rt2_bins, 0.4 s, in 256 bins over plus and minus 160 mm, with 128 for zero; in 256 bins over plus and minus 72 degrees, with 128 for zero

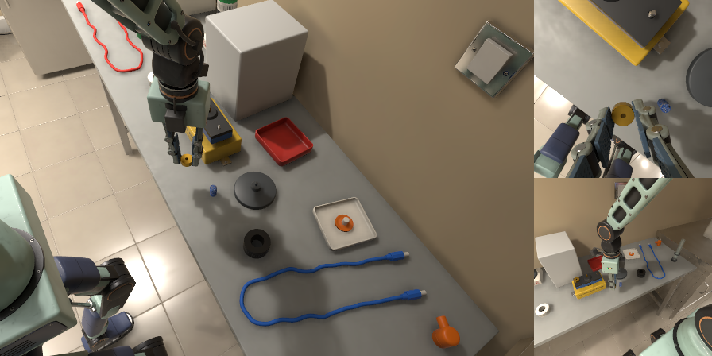R 389 101 96, 0 0 -100, 79 -61 0, 27. Base. Camera 219 -313 675, 41 40 -82, 82 -56 14

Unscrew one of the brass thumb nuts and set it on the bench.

0 128 128 90 128 128 86 225 128 128 128
